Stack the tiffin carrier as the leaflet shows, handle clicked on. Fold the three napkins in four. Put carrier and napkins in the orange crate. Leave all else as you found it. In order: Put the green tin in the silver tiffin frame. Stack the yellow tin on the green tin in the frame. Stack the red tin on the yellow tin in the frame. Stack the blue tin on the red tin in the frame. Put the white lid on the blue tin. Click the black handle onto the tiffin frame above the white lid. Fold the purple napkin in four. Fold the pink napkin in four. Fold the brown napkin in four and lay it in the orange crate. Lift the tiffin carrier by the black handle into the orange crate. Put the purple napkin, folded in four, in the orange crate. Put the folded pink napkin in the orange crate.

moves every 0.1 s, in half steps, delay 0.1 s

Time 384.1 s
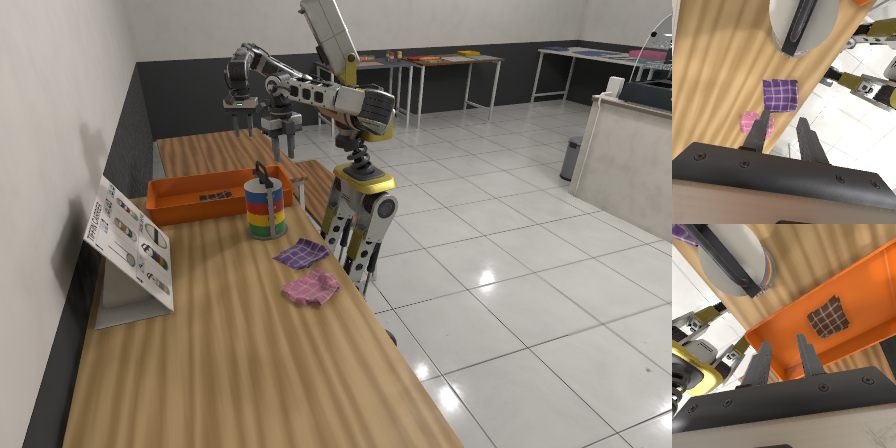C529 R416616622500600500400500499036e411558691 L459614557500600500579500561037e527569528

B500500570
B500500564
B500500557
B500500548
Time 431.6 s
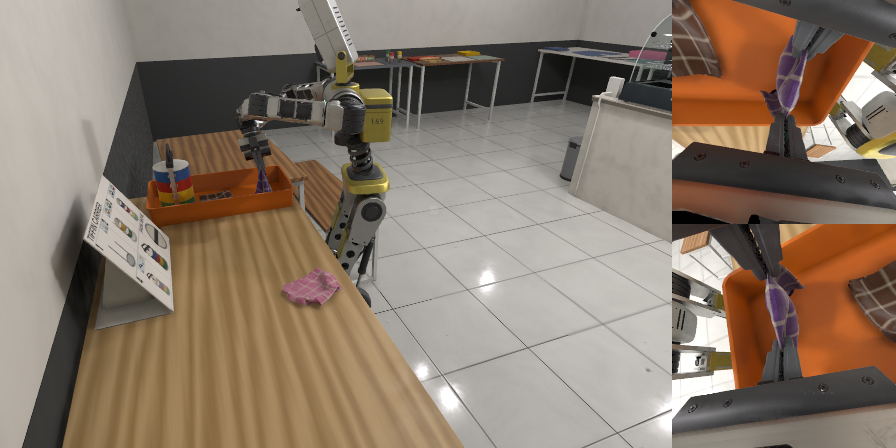C529 R420672669527577442404517478002e446608758 L421659651525592468596482522003e436586606

R468528489525516495500 L454536485525516495500
R468528489525516495500 L454538485527514494500
R467528491526514492500 L453542483526514492500
R465528492526512489500 L453544483526512492500
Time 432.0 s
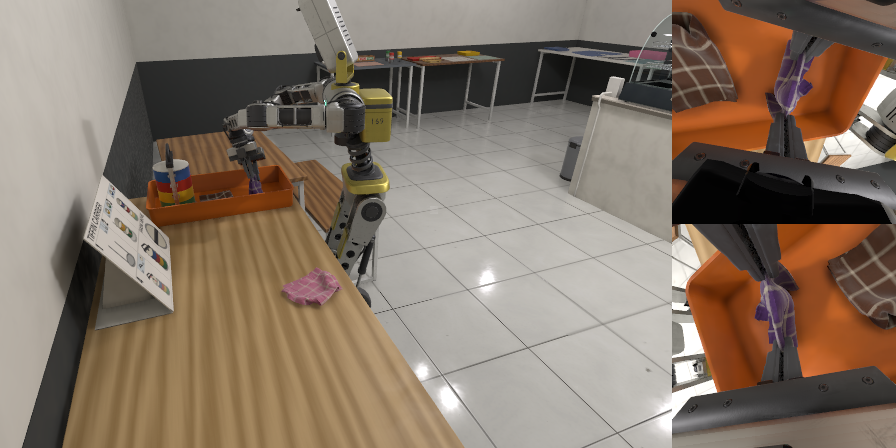C529 R413678666525585454403524493002e438608750 L411667647526595483597475508003e435593600

R464526493525508488500 L454546485525508490500
R460524495525500490500 L457548486525502490500
R459522496526492492500 L462548487522494490500
R457518497524484493500 L472544491519486493500
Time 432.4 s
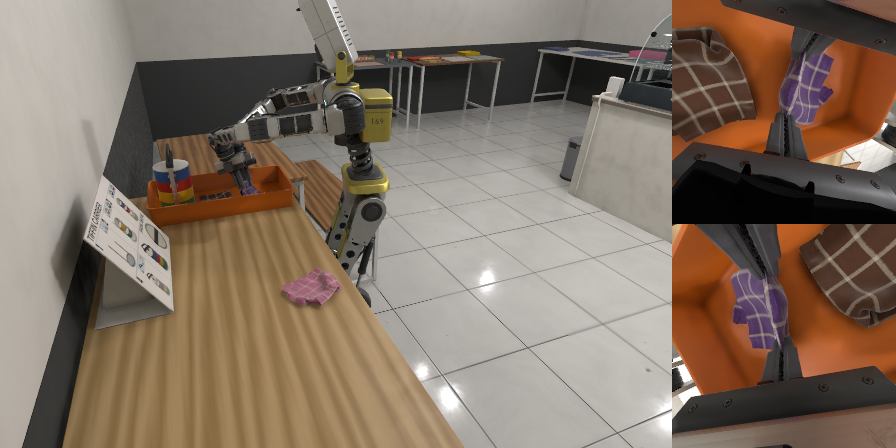C529 R406683665529590467405531501002e431609737 L403676644532595497595468499003e436603599

R458514499522476494500 L480540493516478495500
R461510500518470494500 L487532494511472496500
R464506498512468497500 L493524495509468495500e504514486
R469504495507468500500 L496516500506468499500
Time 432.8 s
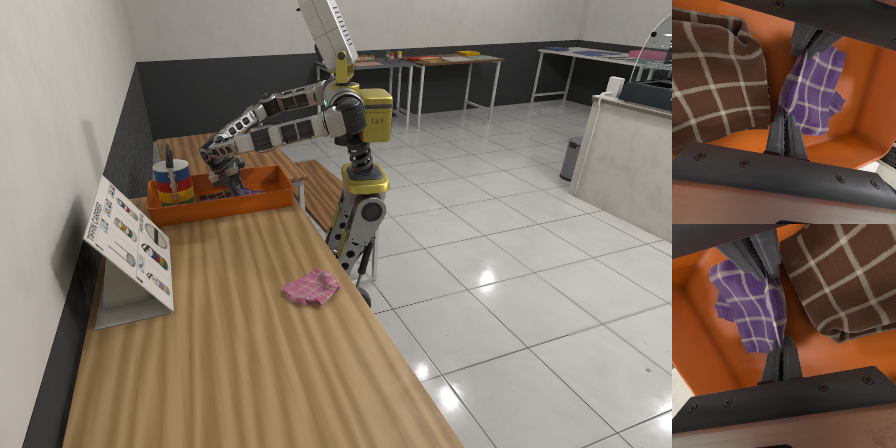C529 R396686664538592489408537488002e425610718 L398685642535592515592463511003e437611600

R474504494504470500500 L498510501503470501500
R479504496503476501500 L500506500500476500500
R485502497501482502500 L500500500500482500500
R493500500500490500500 L501498502500490500500
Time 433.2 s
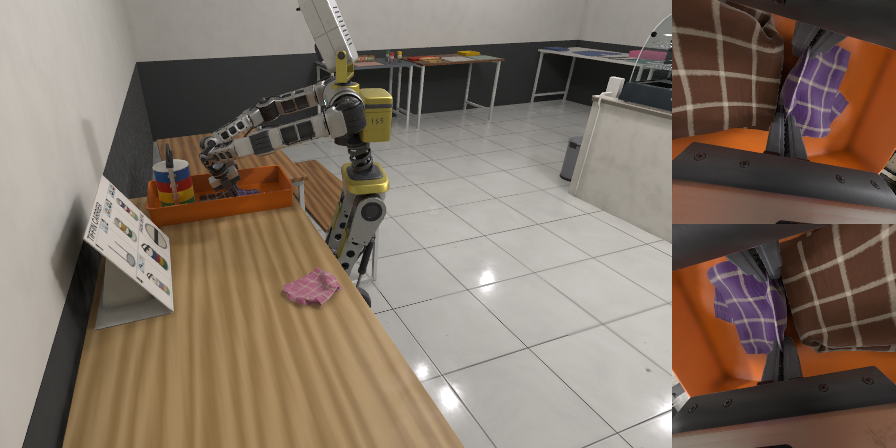C529 R391687663539592500412537471002e425612704 L397687642532592523588462529003e438612594

hold
L500500500
hold
R500500500500500500507 L500500500500500500507
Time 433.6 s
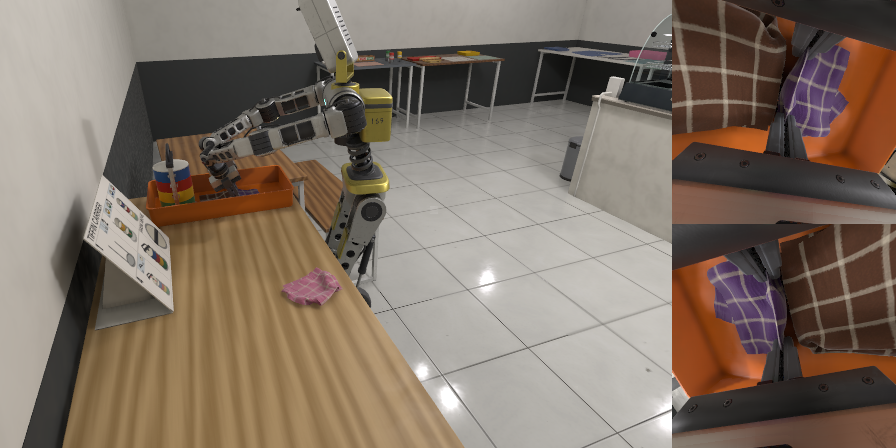C529 R391687663539592501413538469002e425612701 L397687642531592524587462531003e438612592

R502498499 L501500502
R504496500500500500513 L505498504500500500512
R507494500498500504500 L507494505499500503500
R510490501496500509500e495478547 L507490505498500508500
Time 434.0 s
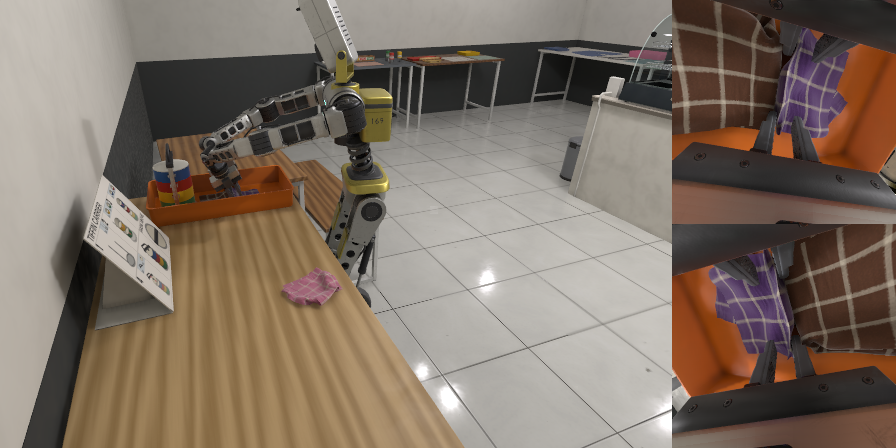C529 R391686663540592501413538469022e425612702 L398686643531592524587462531022e438612592

R504482500494500517500e495468559 L504482502493500516500
R499472498492500523500 L497472499490500522500
R495462499492500526500 L495462499490500527500
R495456499491500524500 L495458499492500526500e496446470
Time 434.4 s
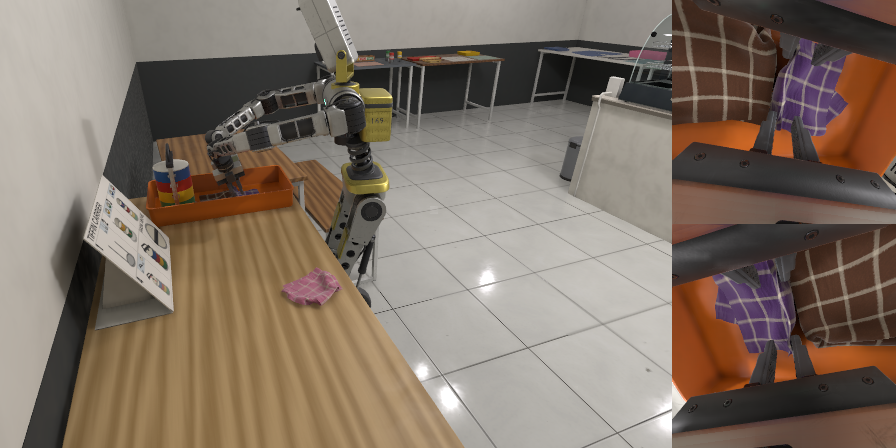C529 R392682663526596497409524467022e424606713 L398682643518596519591476533022e437606586

R497470499493500516500 L497472499495500515500
L499488498
R499500498 L500500500500500500500
R499500498 L500500500
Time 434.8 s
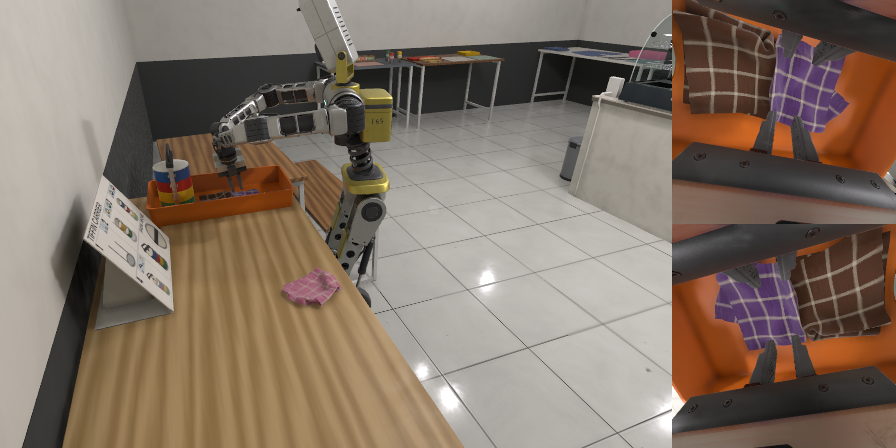C529 R392677663517598493407514466022e424601722 L398677643509598516593486534022e436599582

hold
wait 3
R502502499
hold
hold
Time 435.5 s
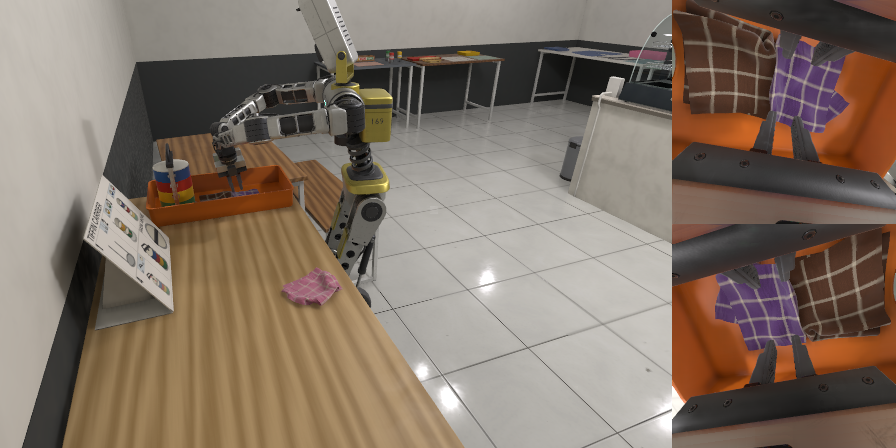C529 R391677663517598493407514466022e424601721 L398677643509598516593486534022e436599582

hold
R498492508501500502500 L502498503498500501500
R495484519502502503503 L502498508495498503505
R492476530504504507500 L505496513490496506500
R492470537505504509504e508468534 L507496517486496508506
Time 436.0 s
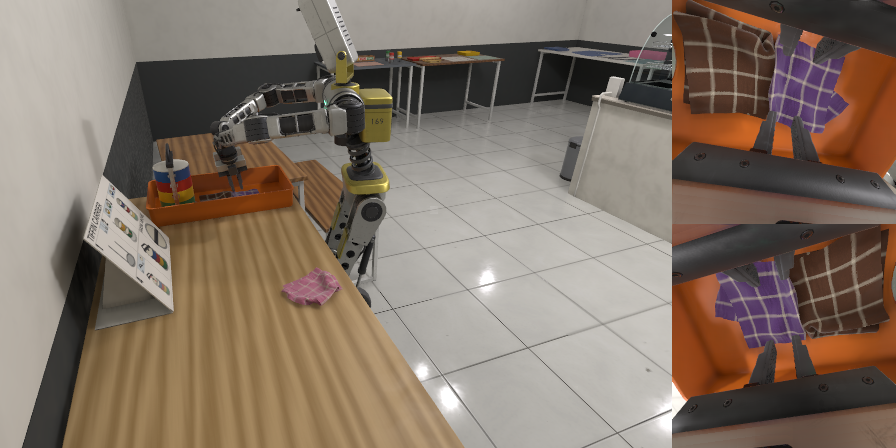C529 R391676664517598493407513466023e425600723 L398677644509598515593486534022e436598583

R490462550504504511500 L510494522484496509500
R487456558504506511503 L511496531483496510500
R487454561505506513500 L514502545485498506500
R488454563507506512500 L514508556
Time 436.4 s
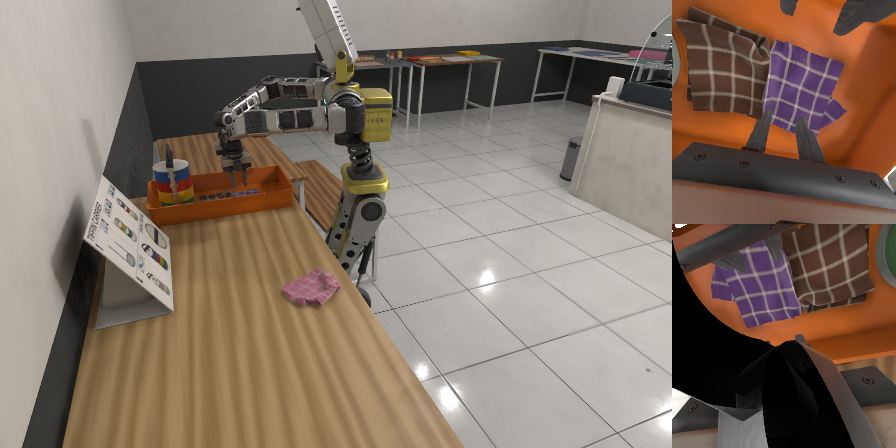C529 R389668674508600496405507471032e427594732 L400676649502600504592497538033e435595590

R494460566505510509500 L515514561498500501500
R502468571503514505500e532474555 L515516561
R510476573502516503500 L513520562e508514558
R518484571501516502500 L512524557
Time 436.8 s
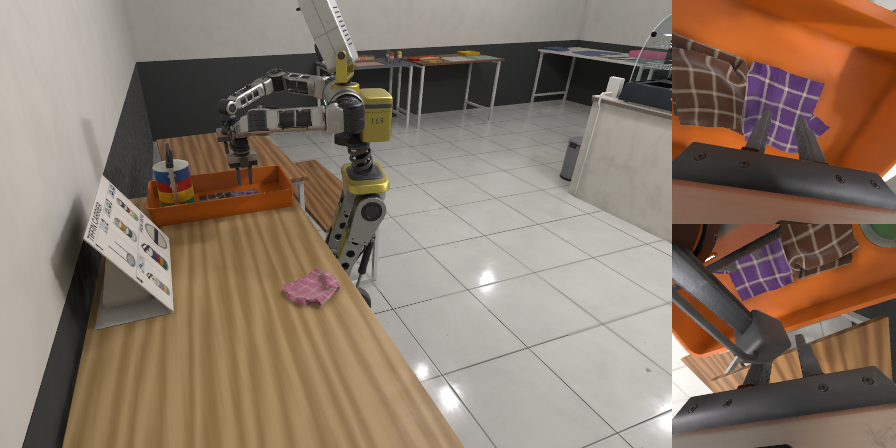C529 R387659689501600499403500478032e432588743 L403678661500600500592500539033e435598602

R518488563500514500500 L508528546
R515492554501512497500 L505534529
R510492538502510499500 L501530518
R508496526500508500500 L502522511
